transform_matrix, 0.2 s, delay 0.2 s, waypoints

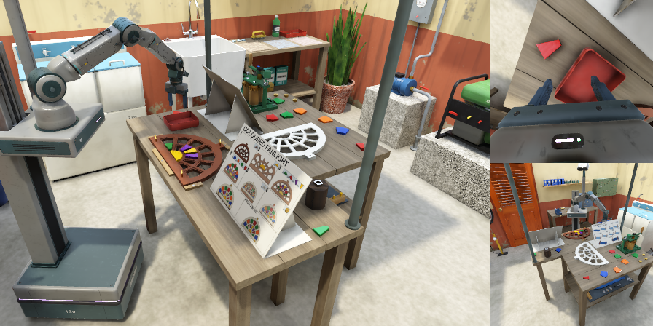R 460 488 90, 0 -1 -100, 93 -38 1, 76. Base. Camera 819 -1337 870, 0 85 -53, 100 1 3
matrix: 0.376 0.927 0.003 0.460 0.927 -0.376 -0.007 0.488 -0.005 0.005 -1.000 0.090; gripper: 0.076
base: 0.000 0.000 0.000

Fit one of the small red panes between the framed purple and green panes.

matrix: 0.106 0.994 0.003 0.442 0.994 -0.106 -0.006 0.559 -0.006 0.004 -1.000 0.071
base: -0.001 0.000 0.000
